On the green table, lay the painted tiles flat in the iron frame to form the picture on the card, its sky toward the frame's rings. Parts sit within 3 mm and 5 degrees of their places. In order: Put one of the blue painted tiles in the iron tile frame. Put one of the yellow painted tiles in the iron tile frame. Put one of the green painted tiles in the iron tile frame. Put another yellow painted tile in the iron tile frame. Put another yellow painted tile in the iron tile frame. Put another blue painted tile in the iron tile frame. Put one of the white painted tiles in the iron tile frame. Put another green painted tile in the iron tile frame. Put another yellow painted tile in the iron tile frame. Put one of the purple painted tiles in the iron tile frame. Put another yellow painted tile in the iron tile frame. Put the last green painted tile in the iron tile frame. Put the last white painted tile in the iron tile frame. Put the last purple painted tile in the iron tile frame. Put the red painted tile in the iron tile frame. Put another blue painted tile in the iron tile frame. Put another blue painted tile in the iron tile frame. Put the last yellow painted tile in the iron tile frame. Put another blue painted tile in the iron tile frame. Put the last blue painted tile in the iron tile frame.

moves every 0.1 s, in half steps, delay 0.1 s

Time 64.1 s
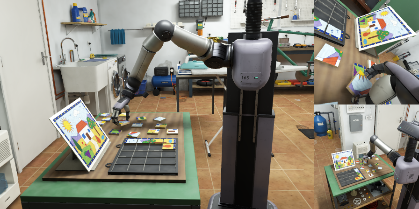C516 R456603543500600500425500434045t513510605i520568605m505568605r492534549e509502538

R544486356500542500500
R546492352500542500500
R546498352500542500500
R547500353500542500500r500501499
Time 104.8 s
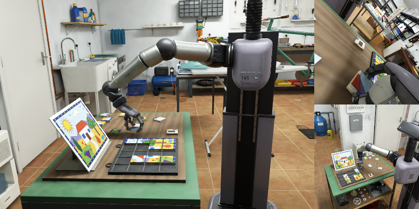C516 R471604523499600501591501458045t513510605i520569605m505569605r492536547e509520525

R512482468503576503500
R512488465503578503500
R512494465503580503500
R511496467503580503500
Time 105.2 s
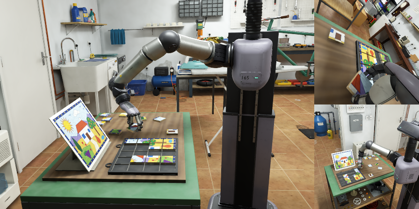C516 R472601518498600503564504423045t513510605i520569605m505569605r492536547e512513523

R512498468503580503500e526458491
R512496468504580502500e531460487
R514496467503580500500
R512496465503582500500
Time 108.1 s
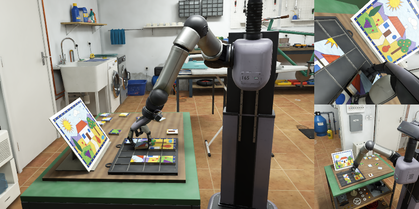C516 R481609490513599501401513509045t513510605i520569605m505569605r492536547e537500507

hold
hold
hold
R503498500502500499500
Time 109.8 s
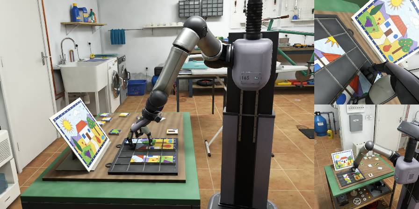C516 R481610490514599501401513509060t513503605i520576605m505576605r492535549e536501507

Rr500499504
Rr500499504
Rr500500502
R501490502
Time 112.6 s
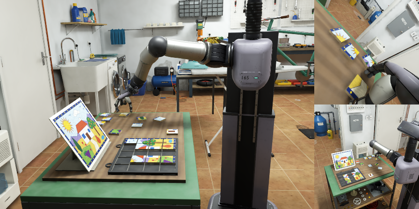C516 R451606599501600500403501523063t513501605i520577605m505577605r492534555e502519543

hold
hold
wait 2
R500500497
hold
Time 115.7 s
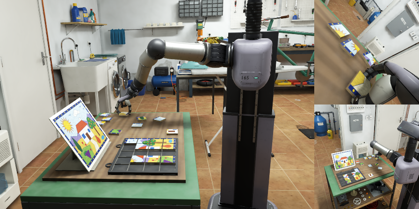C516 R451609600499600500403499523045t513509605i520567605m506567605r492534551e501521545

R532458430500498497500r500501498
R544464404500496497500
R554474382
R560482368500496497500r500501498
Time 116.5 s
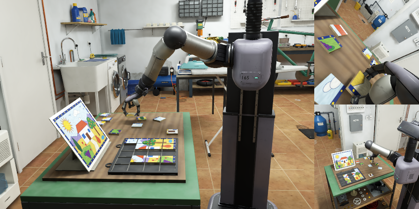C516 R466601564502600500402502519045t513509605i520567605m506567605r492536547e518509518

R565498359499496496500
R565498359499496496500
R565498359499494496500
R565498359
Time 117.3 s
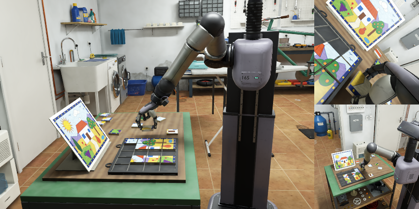C516 R488602515506600499401506514045t513509605i520567605m506567605r492536547e551498502

R565498359499494496500
R565498359
R562506370499494496500
R554512385e513512491
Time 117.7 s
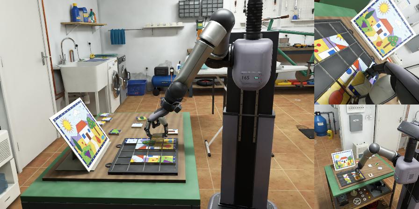C516 R499602491508600499401508511045t513509605i520567605m506567605r492536547e560496502

R543520410
R532522433499498498500
R520518462
hold
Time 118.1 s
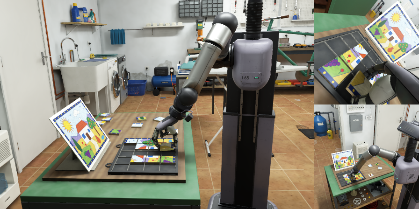C516 R505605476509600499401509509045t513509605i520567605m506567605r492536547e562499500

R505502496
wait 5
R503496503
Rt502512499r500501500
hold
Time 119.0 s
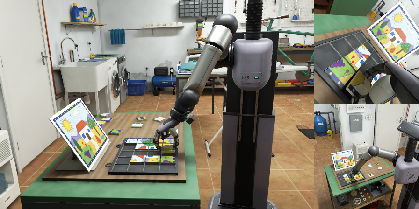C516 R506606474509600499401509509045t513509605i520567605m506567605r492536547e562500499

R501498502
hold
hold
R501510502503498500500
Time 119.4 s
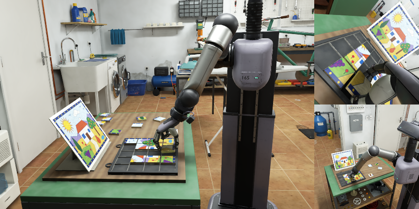C516 R506606475509600499401509509045t514509605i520567605m506567605r492537547e563500499

R503520503
R503524503503498500500
R501518502
hold
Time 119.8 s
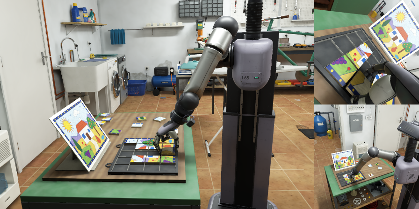C516 R506609475510600501401509508045t514509605i520567605m506567605r492537547e562502498

hold
R501500502
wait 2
Rt500506500i500497500m500497500
Rt500500501i500499500m500499500
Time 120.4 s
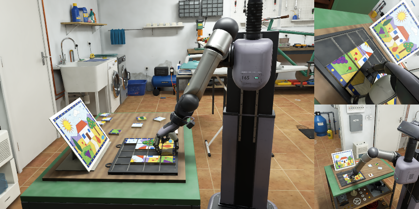C516 R506610475509600501401509508045t514509605i520567605m506567605r492537547e562503497

Rt500498500i500502500m500502500
Rt500498500i500503500m500503500
Rt500497500i500504500m500504500
Rt500493500i500509500m500509500r500499502
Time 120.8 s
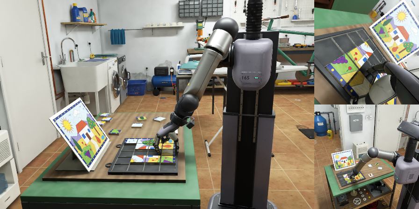C516 R506610475509600501401509508050t514506605i520569605m506569606r492537547e562503497

Rt499496500r500499504
Rr500499504
Rr500499505
Rr500499504
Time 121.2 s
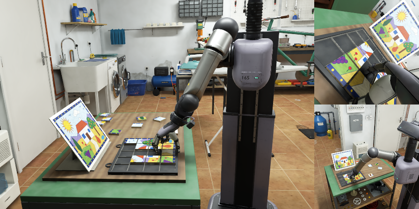C516 R506610475509600501401509508063t513502605i520577605m506577606r492535551e562503497

R501490502r500499504
R501476502
R494462508500494500500
R481454521500484503500
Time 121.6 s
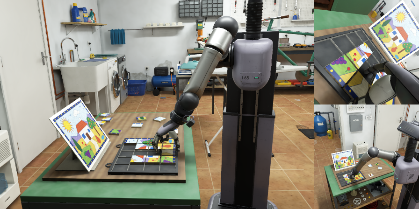C516 R506608475509600501401509508063t513502605i520577605m506577606r492534555e562502498

R461458544500470503500
R440470565500456503500
R420484585500442503500
R406494600498432504500e446518499
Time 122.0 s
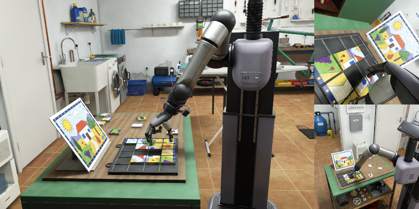C516 R498602483508600502401508489063t513502605i520577605m506577606r492534555e560496501

R401498609498426504500e425534499
R398498612497422503500e400540510
R397498613495422504500e375540529
R395498614495422504500
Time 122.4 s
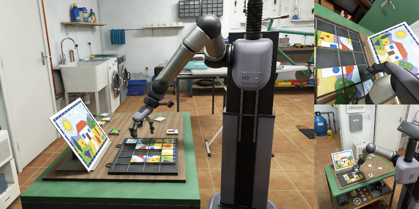C516 R481601501505600504415506447063t513502605i520577605m506577606r492534555e548500502

R395498614494422505500
R395500614495422504500
R401506612494426502500
R409516603496432501500
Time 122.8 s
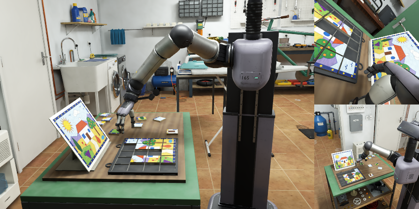C516 R462602520501600502448502415063t513502605i520577605m506577606r492534555e524508513

R424522587496442501500
R444526567497456503500
R464520544498472501500
R483510523498486501500
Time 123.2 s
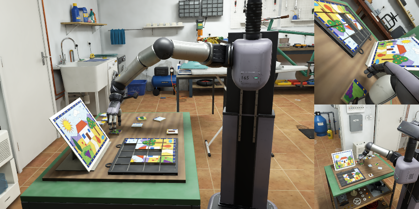C516 R449606534500600500479500402063t513502605i520577605m506577606r492534555e507520529

hold
hold
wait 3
R502498499
R502498496
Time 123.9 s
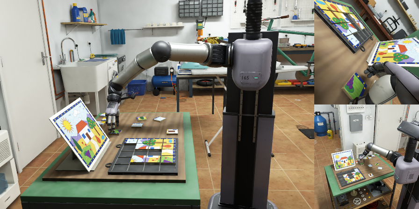C516 R448607536500600500482500402063t513502605i520577605m506577606r492534555e505523533

hold
hold
hold
hold
R501512502501498502500
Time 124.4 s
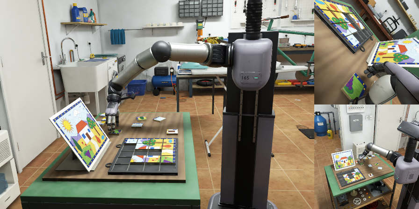C516 R448607535500600500482500402063t513502605i520577605m506577606r492534555e505523532

R501522502
R501526502
R503522500
R503512500
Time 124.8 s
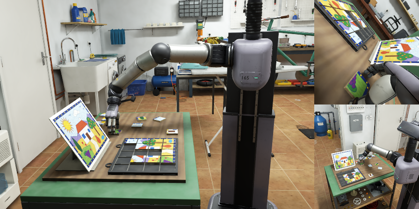C516 R448610536500600500483500401063t513502605i520577605m506577606r492534555e504525533

hold
hold
hold
Rt500501500i500496500m500496500
Rt500509500i500488500m500488500
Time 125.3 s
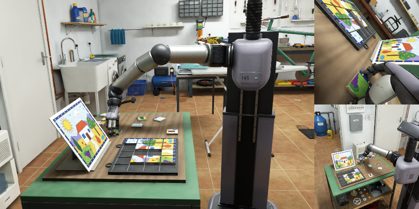C516 R448612536499600500483500401063t513502605i520577605m506577606r492534555e504526533

hold
Rt500509500i500496500m500495500
Rt500497500i499500500
Rt500502500i499498500m500498499
Rt500506500i499495500m499495499r500500498
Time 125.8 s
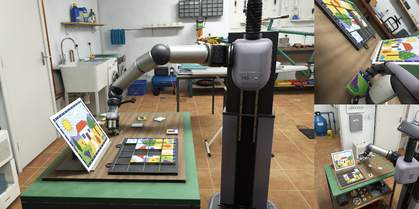C516 R448612536500600500483500401049t513507605i520569606m506568606r492534555e504526533

Rt500509499i500495499m499494498
Rt500510499i500494499m500494499r500500498
Rr500500498
R503496500t500511499i500494500m500494500r500500498
R503486500m500494499r500500498
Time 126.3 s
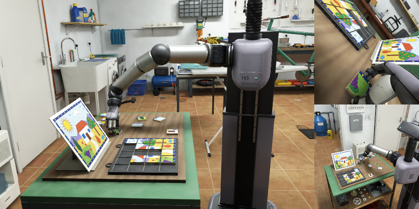C516 R448612536500600500483500401046t513508605i520567605m505566605r492534553e504526533

R504474499500498500500t501511499r500500498
R514462488500490500500
R529456475500478500500r500500498
R548458458500464500500
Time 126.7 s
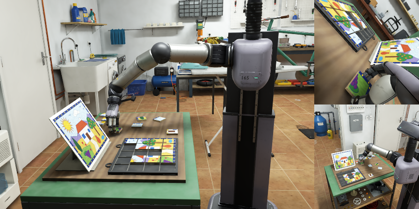C516 R448608535499600500485500401046t513508605i520566606m506566605r492534550e505524532

R566464445500450500500
R580474433500438500500r500501498
R590482424500430500500
R595490420500426500500
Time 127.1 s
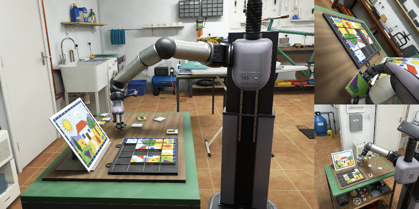C516 R458602527499600500511500401045t513508605i520566606m506566605r492534549e510519525

R598494418500424497500
R598496418500424497500
R598498418500424497500
R598498418500424500500
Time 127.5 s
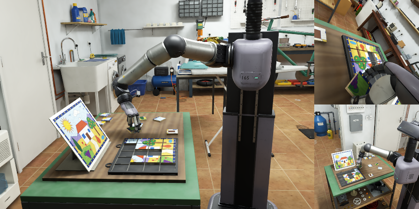C516 R474601513499600500553500415045t513508605i520566606m506566605r492535547e518517514

R597498419500424500500
R597498419500424500500
R595498420500424500500
R590498424500430500500
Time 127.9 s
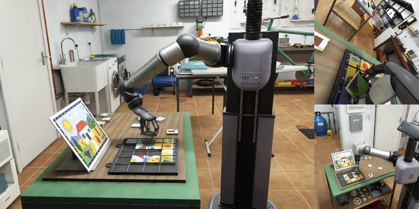C516 R490601499499600500585501447045t513508605i520566606m506566605r492535547e530516504

R580498433502438499500
R563498448502450499500
R547498462499464498500
R529498478499478498500
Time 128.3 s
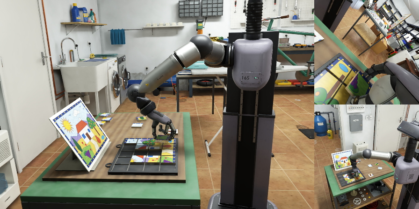C516 R504601487500600501598500482045t513508605i520566606m506566605r492535547e541517498

hold
hold
R503498500
hold
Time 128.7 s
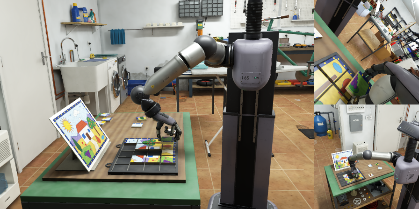C516 R507601484500600500600500492045t513508605i520566606m506566605r492535547e544518497

hold
hold
hold
R503498503
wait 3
B501500501
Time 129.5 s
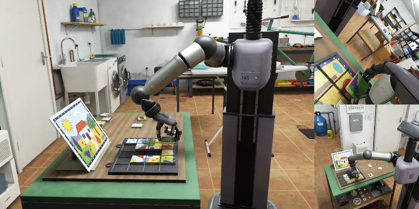C516 R507602484500600500600500492045t513508605i520566606m506566605r492535547e543518497

B509502500
B522505500
B537509500
R502502490 B548512500
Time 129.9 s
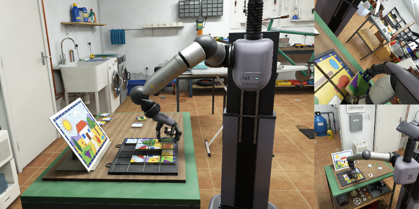C516 R507601479500600499600500492045t513508605i520566606m506566605r492535547e543518492

B553513500
B551512500
B544510500
B532508500
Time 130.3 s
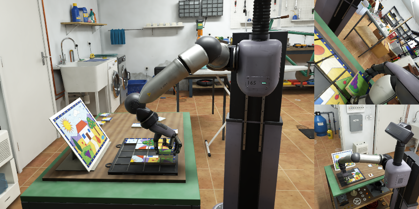C516 R505602454500600500600500492045t513508605i520566606m506566605r492535547e541518470

B516504500
Rt502512499i499494499r500501499
R502494509498500501500
hold
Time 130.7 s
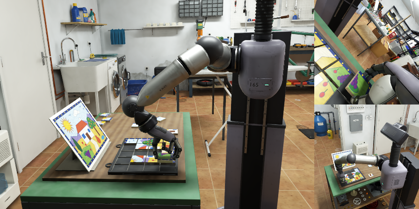C516 R504601448500600500600500492045t513508605i520566605m506566605r492536547e540517461

hold
hold
hold
hold
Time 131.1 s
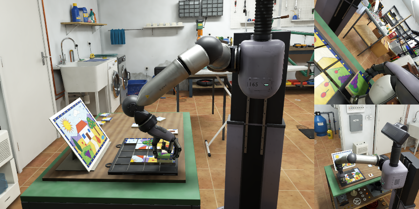C516 R504601448500600500600500492045t514508605i520566605m506566605r492536547e540518461

hold
R503498500t499511499
hold
hold
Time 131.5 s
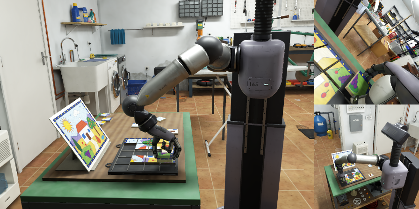C516 R504601449500600500600500492045t514508605i520566605m506566605r492536547e540518461

hold
R506514500496496490500
R509528498491494481500
R507538499491494481500
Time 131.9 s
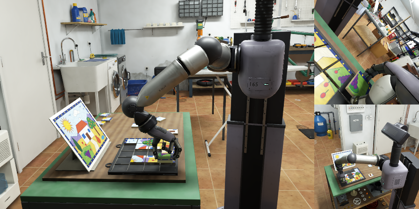C516 R504603448503600499600497493045t513508605i520566605m506566605r492536547e540518461

R504536499
R504528499
R504518499
R503510500
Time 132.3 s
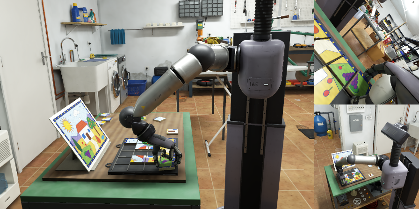C516 R505609448510599496599490495045t513508605i520566605m506566605r492536547e535524462

hold
hold
hold
Rt501509500i499496500m500496500
Rt500503500i500499500m500499500
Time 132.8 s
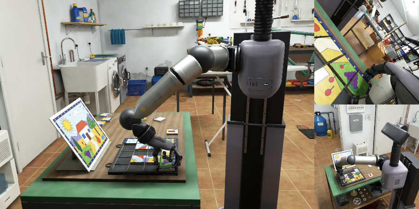C516 R505610448510599496599490495045t513508605i520566605m506566605r492536547e534525463

Rt500499500i500501500m500501500
Rt500498500i500502500m500502500
Rt500497500i500503500m500503500
Rt500496500i500504500m500504500
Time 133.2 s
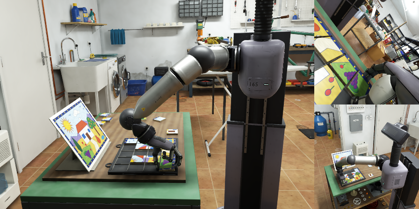C516 R505610448510599496599490495049t513506605i520567605m506567605r492536547e534525463

Rt500494500i500509500m500509500r500499504
Rt500497500
Rr500500505
Rr500499505
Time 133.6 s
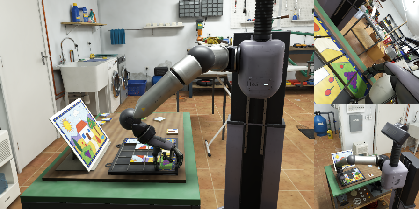C516 R505610448510599496599490495061t513501605i520575606m506575606r492535549e534525463

hold
Rr500499503
R501496502r500499502
R503482503
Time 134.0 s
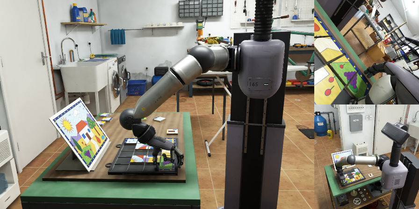C516 R505610448510599496599490495063t513501605i520577605m506577605r492534554e534525463

R504468505
R506456522
R508454543501500502500
R509466574
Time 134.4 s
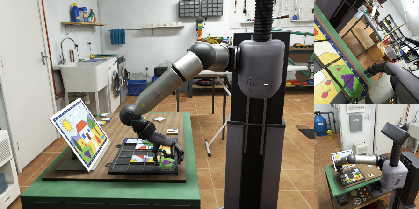C516 R505606449510599496599490495063t513501605i520577605m506577605r492534555e536522462

R513480600501500504500
R514490626502500506500
R518496640
R519496650504500505500
